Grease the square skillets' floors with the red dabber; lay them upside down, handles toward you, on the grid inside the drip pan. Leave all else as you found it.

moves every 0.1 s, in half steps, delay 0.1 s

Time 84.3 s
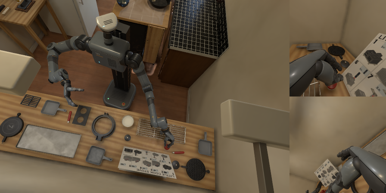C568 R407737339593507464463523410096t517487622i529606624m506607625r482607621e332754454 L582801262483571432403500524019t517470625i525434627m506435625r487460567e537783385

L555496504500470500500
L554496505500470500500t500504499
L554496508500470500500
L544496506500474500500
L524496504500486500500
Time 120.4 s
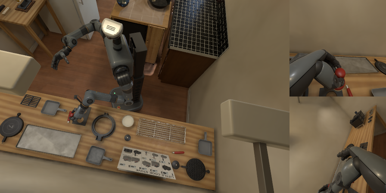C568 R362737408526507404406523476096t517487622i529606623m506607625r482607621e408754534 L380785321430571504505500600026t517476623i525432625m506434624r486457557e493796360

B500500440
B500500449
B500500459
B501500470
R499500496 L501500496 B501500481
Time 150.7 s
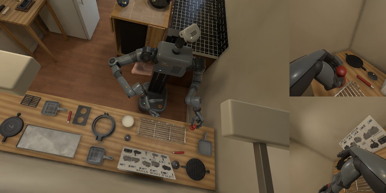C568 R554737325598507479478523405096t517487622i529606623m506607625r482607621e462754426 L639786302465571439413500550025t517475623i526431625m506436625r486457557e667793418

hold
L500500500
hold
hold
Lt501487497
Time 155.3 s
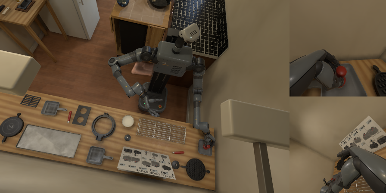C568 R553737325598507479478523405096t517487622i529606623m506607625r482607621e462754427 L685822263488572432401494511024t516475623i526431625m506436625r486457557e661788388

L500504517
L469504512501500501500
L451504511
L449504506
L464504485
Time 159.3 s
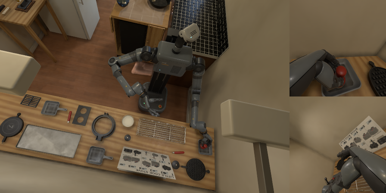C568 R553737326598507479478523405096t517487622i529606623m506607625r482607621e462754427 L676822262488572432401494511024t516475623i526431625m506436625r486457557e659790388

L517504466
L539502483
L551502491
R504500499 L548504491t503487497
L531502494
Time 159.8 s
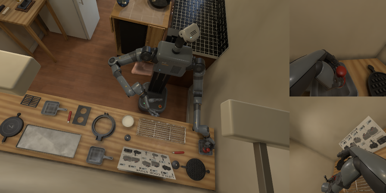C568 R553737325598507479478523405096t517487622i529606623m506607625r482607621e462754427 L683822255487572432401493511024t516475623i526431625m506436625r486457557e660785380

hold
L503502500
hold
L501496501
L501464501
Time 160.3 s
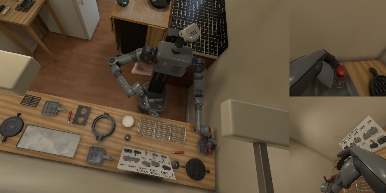C568 R553737325598507479478523405096t517487622i529606623m506607625r482607621e462754427 L686822255488572432401494511024t517475623i526431625m506436625r486457557e661784379

L497428500
L486410497500502500500
L469414495500506500500e508492491
L445428491500510500500e500492489
L422446485500514500500e487496485
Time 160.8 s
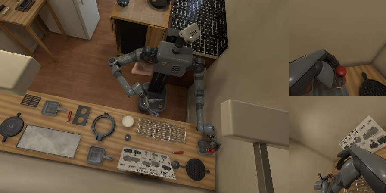C568 R553737325598507479478523405096t517487622i529606623m506607625r482607621e462754427 L681803254486572432401494514024t517475623i526431625m506436625r486457557e662783379

L405460483500516500500
L399470486500518500500
L398478490500518500500
L397486494500518500500
L395494496500518500500e474502492
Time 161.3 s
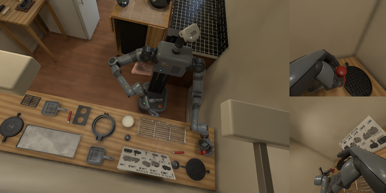C568 R553737325598507479478523405096t517487622i529606623m506607625r482607621e462754427 L654795251475572435405493529024t516475623i526431625m506436625r486457557e656783375

L397502500500518500500e477502495
L398512504500518500500
L398518507500518500500
L398526510500518500500
L401532513500518500500
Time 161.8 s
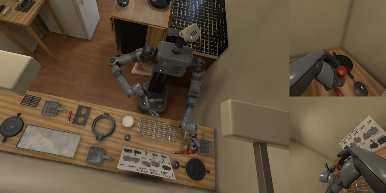C568 R553737325598507479478523405096t517487622i529606623m506607625r482607621e462754427 L626797252465572441411494545024t517475623i526431625m506436625r486457557e648784374

L405540517499516501500e477508509
L410544518499516501500
L413552521500516500500
L420554519500516500500e494502503
L438560518500512500500e504500499
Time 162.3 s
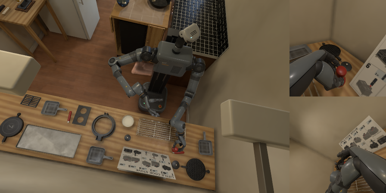C568 R553737325598507479478523405096t517487622i529606623m506607625r482607621e462754427 L600810257456572446419494558024t517475623i526431625m506436625r486457557e640787376

L462562510500508500500e496502501
L482558504e492504503
L496544501
L501524501
hold
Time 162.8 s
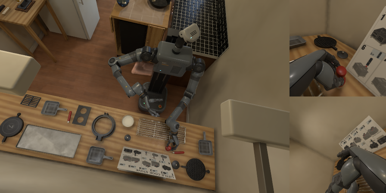C568 R553737325598507479478523405096t517487622i529606623m506607625r482607621e462754427 L592824259454572448422494562024t517475623i526431625m506436625r486457557e639787377

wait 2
Lt501490498i499509498
Lt500497499i500503499
Lt500501500i500499500m500499500
Lt500501500i500499500m500498500
Lt500502500i500498500m500497500
Lt500502500i500498500m500497500
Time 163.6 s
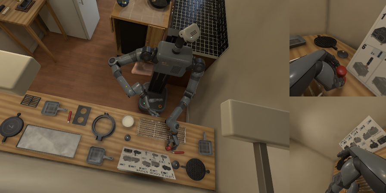C568 R553737325598507479478523405096t517487622i529606623m506607625r482607621e462754427 L592824259454572449422494562027t517476623i526429625m506436625r486457557e639787377

Lt500505500i500495500m500493500r500501501
Lt500510500i501490500m500486500r500501505
Lt500513500i501487500m500483500r500503507
Li501491500r500502507
Li500496500r500501505
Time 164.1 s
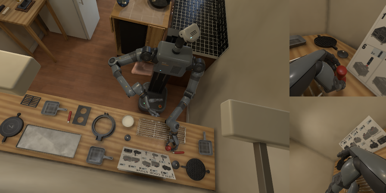C568 R553737325598507479478523405096t517487622i529606623m506607625r482607621e462754427 L592824259454572449422494562050t517486624i527419625m506421625r487459561e639787377

L500500500
hold
Lr500500501
L501498501
L509486508
L517472520
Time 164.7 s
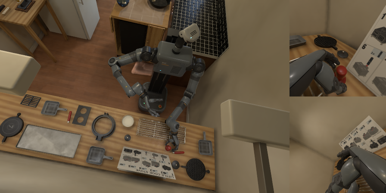C568 R553737325598507479478523405096t517487622i529606623m506607625r482607621e462754427 L593824259454572449422494562060t517492623i527415625m506415625r487460567e639787377

L524456529
L530444532
L536440535
L542442538500498500500e539506526
L553448543499496499500
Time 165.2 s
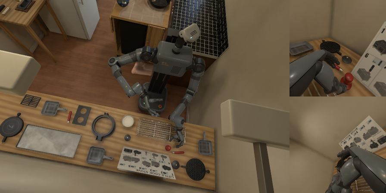C568 R553737325598507479478523405096t517487622i529606623m506607625r482607621e462754427 L601810268454572448422494562060t517492623i527415625m506415625r487460567e646790383

L563456547499494499500
L570460551499494499500
L570462554497494497500
L569464556497492497500e545504552
L566466559497492497500e543500553
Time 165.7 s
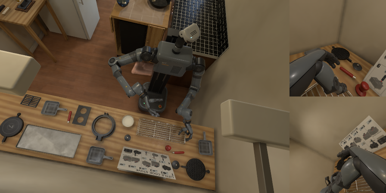C568 R553737325598507479478523405096t517487622i529606623m506607625r482607621e462754427 L618798281458572444418496558060t517492623i527415625m506415625r487460567e658792395

L564464560499492499500e539498557
L562464563499492499500e533496560
L559464566497494497500e532496562
L553466563497494497500e526494559
L532478536e515496537
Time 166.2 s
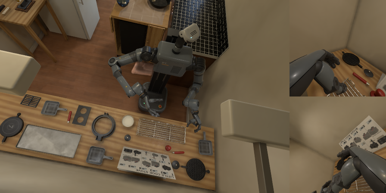C568 R553737325598507479478523405096t517487622i529606623m506607625r482607621e462754427 L636788298463571440415499552060t517492623i527415625m506415625r487460567e668792411

L510492510500498500500e504498510
L501502499
L499502499
hold
hold
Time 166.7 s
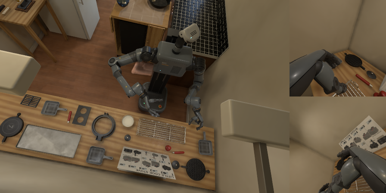C568 R553737325598507479478523405096t517487622i529606623m506607625r482607621e462754427 L638786301464571439414500551060t517492623i527415625m506415625r487460567e670791416

hold
L501500501
hold
hold
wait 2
R500496500501500496500
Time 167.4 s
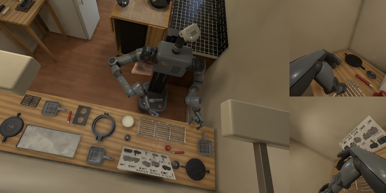C568 R553737325598507479478523405096t517487622i529606623m506607625r482607621e462754427 L638786301464571439414500551060t517492623i527415625m506415625r487460567e670791416

R500490500504502490500
R500484500507504482500
R500478500511504474500e499498501
R499472499512504467500e499498501
R496466499515504462500e500502503
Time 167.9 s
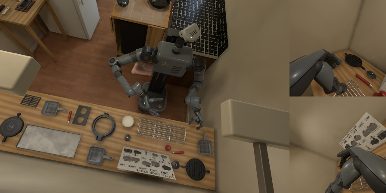C568 R553734325597495477480531407096t517487622i529606623m506607625r482607621e462754427 L638786301464571439414500551060t517492623i527415625m506415625r487460567e670791416

R493464499519504452500e501506504
R489458497523504445500e501506504
R484456496526504439500
R477456495529504433500
R470458493530504426500 L500500500
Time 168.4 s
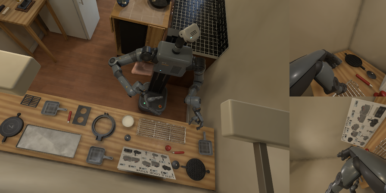C568 R550722324584456469497554416096t517487622i529606623m506607625r482607621e462755428 L638786301464571439414500551060t517492623i527415625m506415625r487460567e670791416

R463460492533502420500
R457464489536500415500
R453470488537500410500e501504504
R446480487537498405500e502504507
R440490487537496402500e503508508
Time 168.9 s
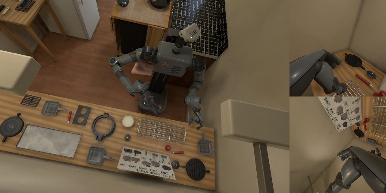C568 R538710320534423447544563436096t517487622i529606623m506607625r482607621e463757429 L638786301464571439414500551060t517492623i527415625m506415625r487460567e670791416

R440500487535494398500e504508507
R440510487535494392500e503508506
R440520487534494391500e503508506
R443530489532496389500e503508508
R446538492528498388500e504506507
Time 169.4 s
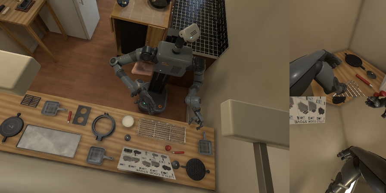C568 R519712316467447422588511455096t517487622i529606623m506607625r482607621e463759431 L638786301464571439414500551060t517492623i527415625m506415625r487460567e670791416

R452546495525498388500e504508507
R458550498523500388500e503508508
R462552499518504389500e503506506
R466556503517508391500e503506508
R470558507514512394500e504506507
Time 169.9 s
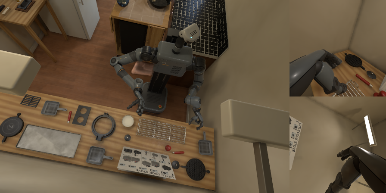C568 R505727314447518417558436450096t517487622i529606623m506607625r482607621e464760434 L638786301464571439414500551060t517492623i527415625m506415625r487460567e670791416

R475558509510518398500e503506506
R478556512507520404500e503506506
R480554514507524409500e503506506
R483554517506526414500e503506506
R485552519503528422500e503504506
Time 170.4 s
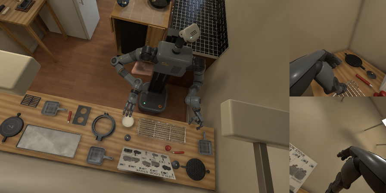C568 R499744317477564427476424440096t517487622i529606623m506607625r482607621e465762436 L638786301464571439414500551060t517492623i527415625m506415625r487460567e670791416

R485548519503532431500e501504504
R486544520503532436500e503502503
R488542521503532442500e501504504
R489540523502530449500e501502504
R490536521502530458500e500502503
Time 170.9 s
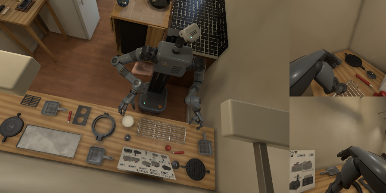C568 R496758323504573432420461455096t517487622i529606623m506607625r482607621e466764438 L638786301464571439414500551060t517492623i527415625m506415625r487460567e670791416

R492530520502528463500e501502501
R495526517502524469500e501502501
R496522516502520475500e501502501
R495518514501518482500e500502500
R494514511501514487500e500502500
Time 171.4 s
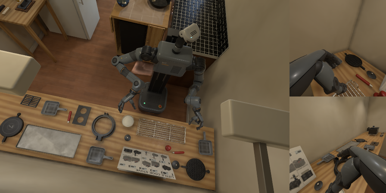C568 R494766328512571431403492476096t517487622i529606623m506607625r482607621e467764439 L638786301464571439414500551060t517492623i527415625m506415625r487460567e670791416

R497510506501508490500
R500504503
R500502503501502499500
hold
hold
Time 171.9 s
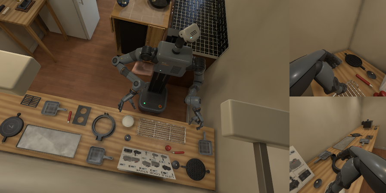C568 R494769330512571430401500483096t517487622i529606623m506607625r482607621e467765439 L638786301464571439414500551060t517492623i527415625m506415625r487460567e670791416

hold
Rm500497500
Rm500480498r501487502
Rm500453484r503461495
Ri500499500m500445461r505440469
Rm500461456r503450451
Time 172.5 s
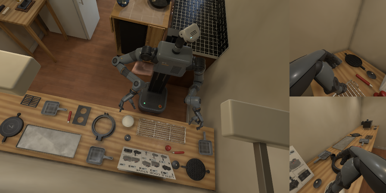C568 R494769330512571430401500483084t517487622i529606624m506570615r485577620e467765439 L638786301464571439414500551060t517492623i527415625m506415625r487460567e670791416

Rm500485469r501476455
Rm500497487
Rm500499495
Rm500500498r500500497
Lt500501500i500499500m500502500
Lt500506501i501493501m500515494
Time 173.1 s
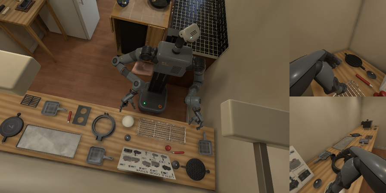C568 R494769330512571430401500483071t517487622i529605624m506544575r487540568e467765439 L638786301464571439414500551060t517492623i527415625m506415625r487460567e670791416

Lt500514500i501487500m500532478
Lt500518499i501486500m500535461
Lt500514498i501487498m500523460
hold
hold
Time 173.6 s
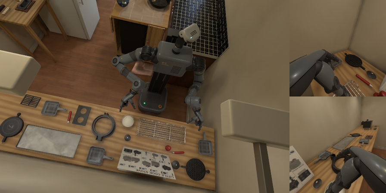C568 R494769330512571430401500483071t517487622i529605624m506544575r487540567e467765439 L638786301464571439414500551068t516510623i529397625m506454586r487460567e670791416

Lm500501496
Rt500501500i500497501 Li500501500
R504514490506506497500t500506502i499488502e501502479 L506508494509494503500t500494502i499507501m500500499
R511536480514514491500t500512502i498484501e512516450 L514520488518488507500t501489502i499511501
R517548471517518488500t500514501i499487500e522528437 L517526483524484510500t500489501i499509499
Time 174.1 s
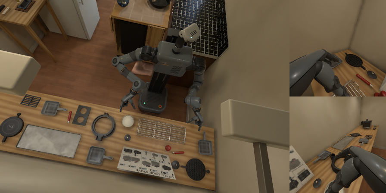C568 R494770330511572431401501485067t517488622i528600625m506544575r487540567e467765437 L639786301464572440413498549066t516511622i528401626m506456575r487460567e669791415

R521552470518518487500t500511500i499490500e529530436 L515528481526484511500t500488500
R527550473517518486500t500509499i499489500e533530437 L513528484527484512500t500490500i500505499
R531548474517518486500t500511500i499488500e537528442 L510528490526484514500t500489500i499509500
R536550474518518484500t500513500i499489500e542528443 L507526490524482515500t500489500i499512500
R542550474517518483500t500511500i499488500 L504528487524482515500t500490500i499511500
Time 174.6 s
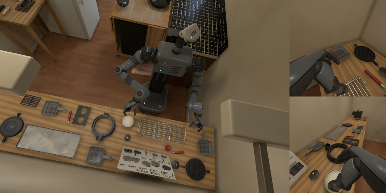C568 R500784322510581442401515504038t517507624i526579625m506544575r487540567e475773420 L643794297464581453408478533041t517493624i527415625m506456575r487460567e663793404

R546550475514518483500t500509500i500495500 L500528486523484517500t500491500i499512500
R552550475514516483500t500508500i500494500 L496528485521484518500t500493500i499511500
R556550477514516483500t500509500 L494528486520484520500t500493500i500506500
R559548477511518483500t500503499i499492498r500500499 L491528486520484522500t500498500
R562548477510518481500t500499500i500499500e555514464 L488528483520484522500t501491498i499512497m500500498r500500499
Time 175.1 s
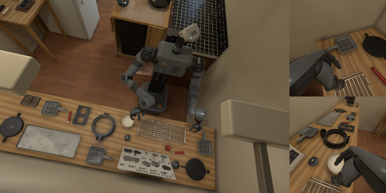C568 R514798316515587452407529523017t517523624i525567625m506544575r487540567e490780406 L642802294457583464410458511019t517480624i525432625m506456575r487460567e655793393

R561546478510516481500t499500500i500499500e552510467 L487528479519484521500t500497500i500502500m500501500r500499500
R544532484507510487500t500510498i499492498m500500499r500500499e538506478 L490520485512488514500t500495499i500504499m500501500r500500499
Rt500503500i500501500m500500501r500500501 Lt499500500i500495501m500500501r500500501
R501500501r500500501
R499498504500500500500m500500501 L500498503500500500500
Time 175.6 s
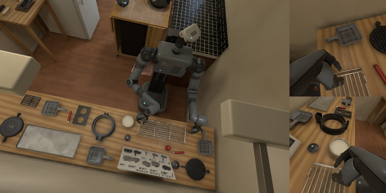C568 R527808311521588456415538536007t517529623i525560624m506544574r487540566e501783399 L639808290448580470417444495010t517473623i525437624m506457575r487460566e648791387

hold
hold
Lt500499500
hold
hold
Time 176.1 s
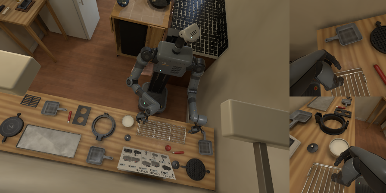C568 R527808311521588457415538536012t517526623i525566625m506544575r487540567e501783399 L639808291448580470417444495012t517474623i525434625m506456575r487460567e648791387

hold
hold
R487536485 L486538489
R476570471500498500500 L473574479500498500500
R477572475 L474578481
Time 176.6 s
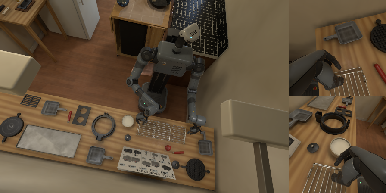C568 R525813309521588457414538535012t517526623i525566625m506544575r487540567e501783400 L637814289448580470417444494011t517473623i525434625m506456575r487460567e648792387

R484558485 L483562489e499504507
R494542494 L496544496
R500528500 L500530500
R501516501 L501516501
hold
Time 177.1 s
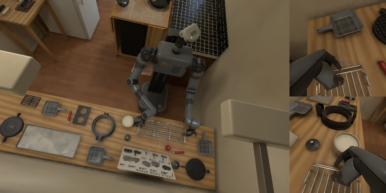C568 R522825306521588457414538535012t517526623i525566625m506544575r487540567e502784401 L634827287448580469417444494011t517473623i525434625m506456575r487460567e646792388

L500500500
hold
Rt500503500i500498500 Lt500499500i500502500
Rt500505500i500496500 Lt500496500i499505500
Rt500505500i500496500
Rt500504500i500496500 Li499505500
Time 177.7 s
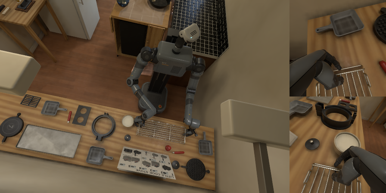C568 R522826306521588457414538535008t517530623i525563625m506544575r487540567e502784401 L634827287448580469417444494008t517471623i525437625m506456575r487460567e646793389

Rt500504500i500496500 Lt500497501i499505500
Rt500504500i500495500 Li500505500
Rt500504500i500495500 Lt500496500i499505500
Rt500504500i500495500 Lt500494500i499506500
Rt500499500i500495500 Lt500494500i499506500
